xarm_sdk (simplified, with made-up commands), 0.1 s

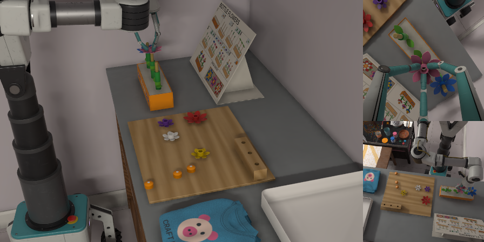R 472 194 992, -2 -1 -100, -43 90 0, 16, tips 0 -14 199, 13 8 199, -13 8 199. Base. Camera 401 -1555 1709, 8 85 -52, 99 -13 -5
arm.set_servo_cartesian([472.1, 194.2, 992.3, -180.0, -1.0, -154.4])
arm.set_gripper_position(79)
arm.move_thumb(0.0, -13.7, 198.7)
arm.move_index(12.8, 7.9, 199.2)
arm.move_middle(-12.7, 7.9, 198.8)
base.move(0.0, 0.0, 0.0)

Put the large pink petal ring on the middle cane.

arm.set_servo_cartesian([472.0, 193.9, 975.0, -180.0, -1.0, -154.5])
arm.set_gripper_position(7)
arm.move_thumb(0.0, -7.2, 196.8)
arm.move_index(1.7, 0.7, 195.1)
arm.move_middle(-2.8, 4.2, 195.7)
base.move(0.0, -0.1, 0.0)
